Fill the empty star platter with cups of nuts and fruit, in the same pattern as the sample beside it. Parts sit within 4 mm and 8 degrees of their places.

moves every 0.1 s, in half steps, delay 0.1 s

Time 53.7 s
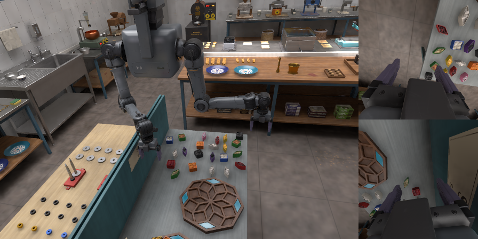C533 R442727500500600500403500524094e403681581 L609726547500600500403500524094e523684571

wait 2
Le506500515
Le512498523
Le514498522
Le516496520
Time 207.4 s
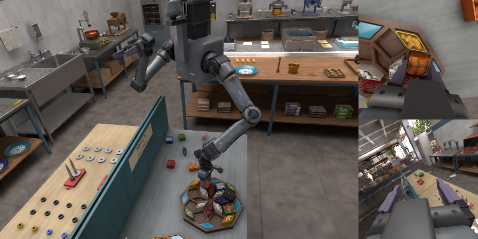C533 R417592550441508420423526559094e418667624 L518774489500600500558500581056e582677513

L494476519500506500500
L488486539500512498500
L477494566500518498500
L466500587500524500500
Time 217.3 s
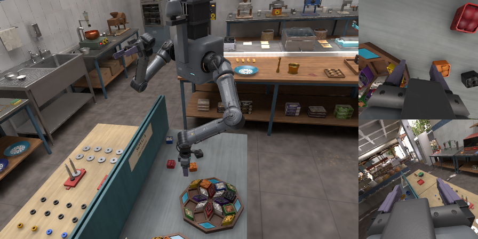C533 R417592550441508420423526559094e418667624 L490770514500600500518500598066e556668498

L467500603
L469500603500498498500
L469500603500496498500e440536532
L467500605500496500500e436532533
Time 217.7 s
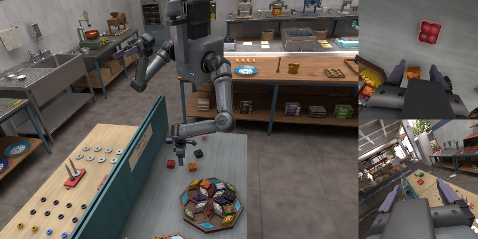C533 R417592550441508420423526559094e418667624 L483770538500600500516500599066e547677503

L467500603500496500500e424520530
L467500605e409506526
L465498603500498500500e398496529
L467500603500496500500e396492535
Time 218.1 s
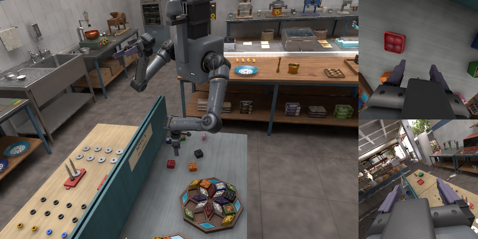C533 R417592550441508420423526559094e418667625 L475769561500600500514500599066e529681510

L469500603500496500500e396490547
L469498603500496500500e403492558
L469500603e410492569
L469500603502496498500e415490575
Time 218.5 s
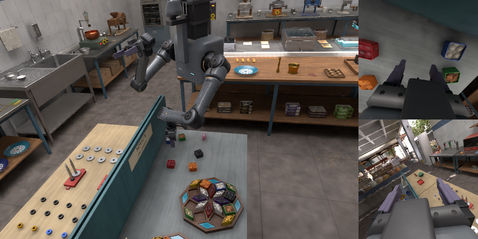C533 R417592550441508420423526559094e418667624 L468769584500600500511500599066e507679521

L470500595e433496577
L475504584500498500500e456506576
L483510561
L495500506
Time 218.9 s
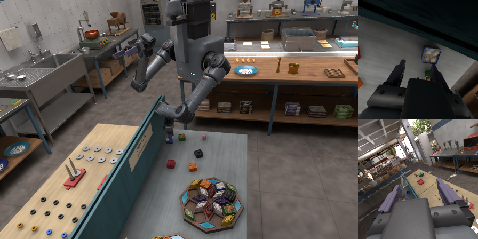C533 R417592549441508420423526559094e418667624 L465770598501600500509500600066e494678534

L498500502
hold
R498500502
hold
L500500500
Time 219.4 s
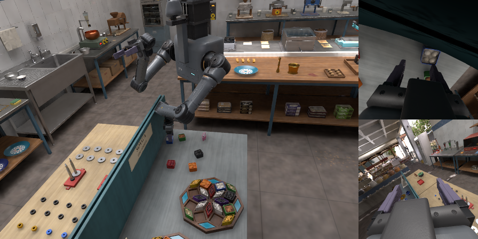C533 R417592550441508420423526559094e418667624 L464770598500600500508500600066e494679535

L506500497500498500500
L522500484500494500500
L544500465500488500500
L566500451500484500500
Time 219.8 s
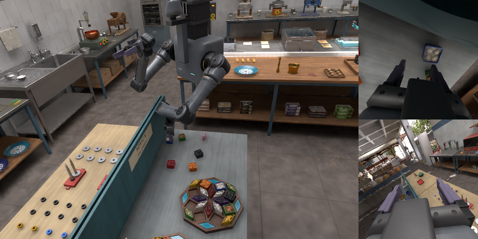C533 R417592550441508420423526559094e418667624 L466770597500600500506500600066e495679533

L581500442500480500500e566500433
L587500437500476500500e574494428
L588500433500476500500e584490431
L587502435500478500500e592486433
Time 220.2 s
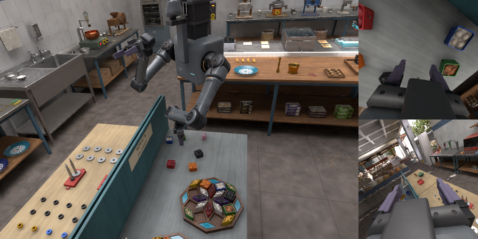C533 R417592550441508420423526559094e418667624 L485769583500600500489500599066e509679518

L589502437500478500500e597480438
L587502439500478498500e601476444
L579504442500478498500e598472452
L563508453500482500500e582472465
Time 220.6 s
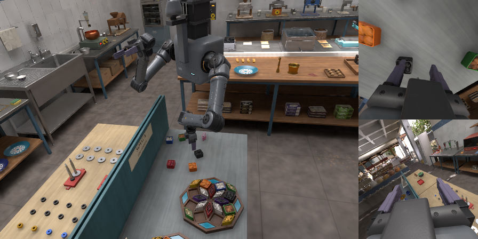C533 R417592550441508420423526559094e418667624 L505770568500600500472500596066e531675504

L541512470500490500500
L520512486500494500500
L507510495
L502506498
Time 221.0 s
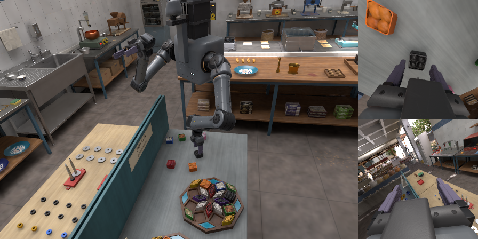C533 R417592550441508420423526559094e418667624 L513772563500600500464500593066e544671499

hold
hold
hold
L500514500
L500526498500502500500
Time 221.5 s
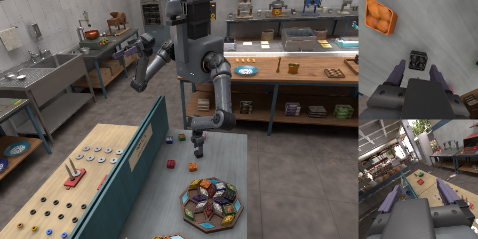C533 R417592550441508420423526559094e418667624 L513773563500600500464500593066e544671499

L500532500
L500530500
L500522500
L500512500
